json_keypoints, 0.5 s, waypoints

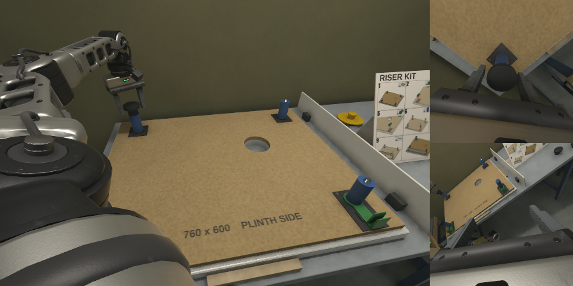R 296 -258 1137, 52 62 -58, 63 -74 -22, 110. L 273 728 903, 1 0 -100, -100 1 -1, 63. Base. Head 50 38. Camera 96 66 1233, 51 60 -62, 77 -64 0
{"right": {"points": [233.5, -332.6, 1206.5, 255.0, -209.8, 1151.0, 337.4, -306.0, 1122.1]}, "left": {"points": [272.6, 728.4, 1023.1, 231.7, 728.8, 902.9, 315.1, 728.1, 903.4]}, "base": [0.0, 0.0, 0.000], "head": [0.872, 0.664]}

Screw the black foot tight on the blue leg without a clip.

{"left": {"points": [273.0, 728.0, 1023.0, 253.0, 692.0, 902.8, 293.6, 764.9, 903.2]}}
